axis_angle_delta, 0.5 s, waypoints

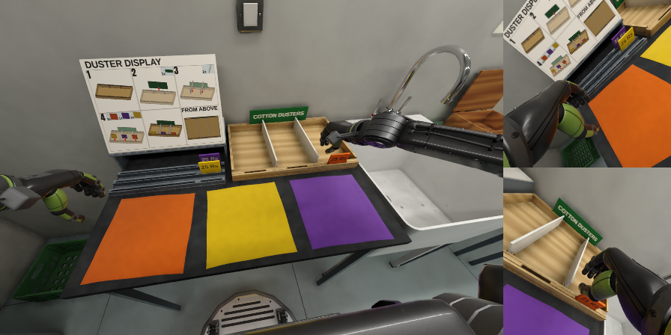R 526 -334 115, 23 -2 -97, 97 4 23, 17, tips 15 32 124, 21 64 126, 4 64 126, -12 65 122, -27 67 109. L 372 344 143, 1 0 -100, -98 20 -1, 50, tips 15 -14 125, 21 -79 125, 4 -79 125, -12 -80 122, -27 -82 109. Base. Head -8 47. Camera 99 -11 509, 68 -10 -73, -14 -99 0

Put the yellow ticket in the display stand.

right position: 1.2 20.2 0.5; rotation: 0.74 0.54 -0.39 1.1; gripper: 1.9; thumb: 0.0 -0.2 0.0; index: 0.0 0.0 0.0; middle: 0.0 0.0 0.0; ring: 0.0 0.0 0.0; little: 0.0 0.0 0.0
left position: 0.1 0.1 -0.1; rotation: -0.88 0.46 -0.15 0.1; gripper: 5.0; thumb: 0.0 0.0 0.0; index: 0.0 0.0 0.0; middle: 0.0 0.1 0.0; ring: 0.0 0.0 0.0; little: 0.0 0.0 0.0
base: 0.0 0.0 0.0
